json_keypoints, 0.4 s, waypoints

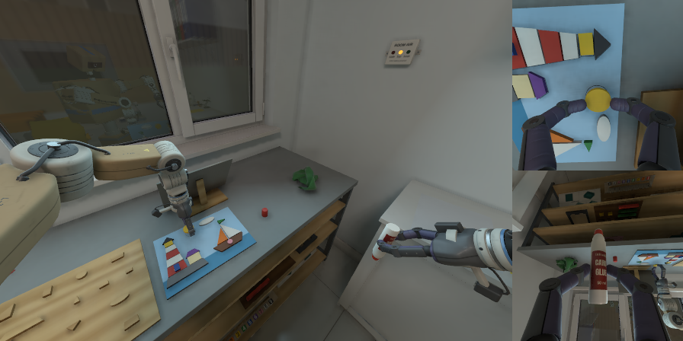R 443 -218 192, 51 48 -71, -68 73 0, 19, tips 0 -17 146, 0 18 146. L 471 370 25, 0 0 -100, 64 77 0, 31, tips 0 25 130, 0 -23 130. Base. Head 14 31. Camera 118 22 544, 82 21 -53, 25 -97 0
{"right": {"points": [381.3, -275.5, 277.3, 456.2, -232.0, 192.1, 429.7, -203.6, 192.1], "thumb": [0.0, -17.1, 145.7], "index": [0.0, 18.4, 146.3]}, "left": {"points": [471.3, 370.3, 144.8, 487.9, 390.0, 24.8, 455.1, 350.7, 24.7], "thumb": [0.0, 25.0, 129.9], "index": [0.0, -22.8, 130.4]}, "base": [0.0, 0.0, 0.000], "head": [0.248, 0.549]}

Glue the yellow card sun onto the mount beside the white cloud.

{"right": {"points": [381.0, -275.6, 277.5, 450.7, -226.3, 192.3, 434.7, -209.1, 192.4], "thumb": [0.0, 4.0, 135.7], "index": [0.0, -12.5, 130.4]}, "left": {"points": [472.1, 368.7, 140.7, 484.0, 382.6, 20.7, 460.8, 354.6, 20.6], "thumb": [0.0, 21.3, 128.5], "index": [0.0, -17.0, 128.4]}, "base": [-0.1, 0.2, 0.000]}
